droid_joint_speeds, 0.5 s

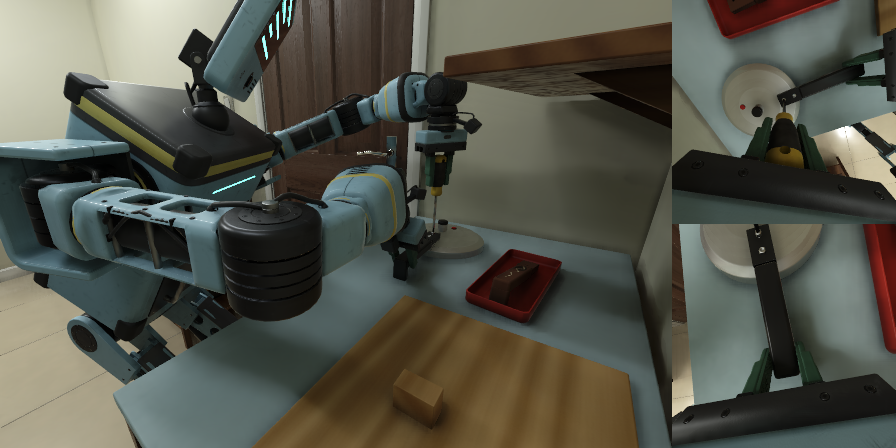R joints 120 17 -88 96 -101 64 17, 538 62 41, 20 42 -88, 90 -44 0, 32. L joints 146 28 -100 71 107 -99 -20, 610 208 194, -1 3 -100, -88 -47 -1, 33. Torso joints 307. Base. Camera 529 -571 349, -22 92 -33, 98 22 -3

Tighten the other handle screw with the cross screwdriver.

[0.01, 0.00, 0.00, 0.00, 0.00, 0.00, 0.00, 1.00, -0.08, 0.03, 0.16, 0.03, -0.11, -0.06, -2.18, 1.00, -0.002, 0.000, 0.000, 0.000]
